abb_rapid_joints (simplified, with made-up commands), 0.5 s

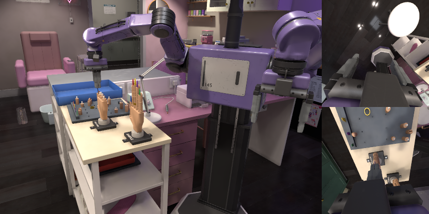R joints 129 -14 -75 111 85 -93 61, 346 -519 184, 3 5 -100, -86 52 0, 1. L joints 151 36 34 96 -16 -95 60, 504 248 244, 0 0 -100, 0 -100 0, 94. Torso joints 735. Base. Camera 1115 268 475, -81 -47 -35, -51 86 2
T_ROB_R: MoveAbsJ [128.6,-14.0,-75.5,111.0,85.1,-92.7,61.0], v10, fine, tool0;
T_ROB_R: g_MoveTo 0.7;
T_ROB_L: MoveAbsJ [151.4,35.8,33.9,95.8,-16.2,-95.1,59.9], v10, fine, tool0;
T_ROB_L: g_MoveTo 94.0;
Set_torso [735.0];
Set_base [0.0,0.0,0.0];

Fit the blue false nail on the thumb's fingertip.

T_ROB_R: MoveAbsJ [126.5,-14.3,-75.2,111.9,86.8,-91.4,59.5], v30, fine, tool0;
T_ROB_R: g_MoveTo 1.7;
T_ROB_L: MoveAbsJ [151.4,35.7,33.9,95.7,-16.1,-95.2,59.9], v10, fine, tool0;
